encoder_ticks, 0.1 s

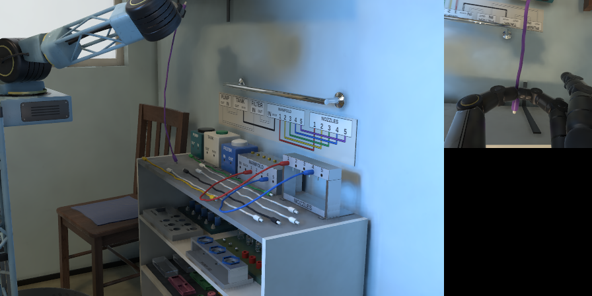R joints 61 78 128 139 63 -94 165, 630 31 567, 90 -1 -43, 0 100 -3, 0, tips 0 -11 158, 30 93 177, 0 6 160, -30 93 177. Torso joints 540. Camera -273 -1701 491, 52 83 -21, 85 -53 0
2744,2931,3506,3633,2764,984,3927,0,0,-11,158,30,93,177,0,6,160,-30,93,177,540

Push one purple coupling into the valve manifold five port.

2793,2963,3514,3615,2808,1000,3864,0,0,-1,151,30,93,177,0,-10,150,-30,93,177,540
